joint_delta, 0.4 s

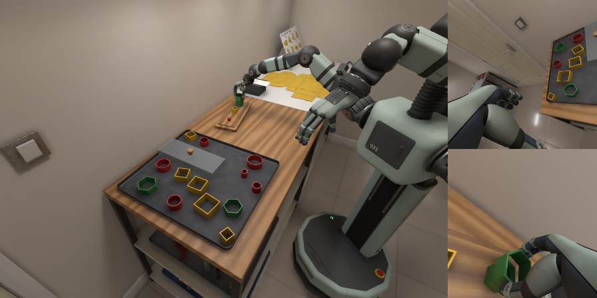R joints 148 44 -45 68 9 -22 5, 372 -756 939, 1 -1 -100, 33 -94 1, 48, tips 13 9 105, 20 69 105, 5 69 105, -8 36 48. L joints 156 -1 55 61 73 -42 -30, 519 40 1224, 0 0 -100, -100 0 0, 81, tips 13 10 103, 18 -89 104, 3 -89 105, -11 -90 102. Torso joints 652. Base. Camera 895 395 1547, -27 -73 -63, -94 35 0

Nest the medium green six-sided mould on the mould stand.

R504503496500491495489485t500511499i499494499m500494499r500500500 B500500500
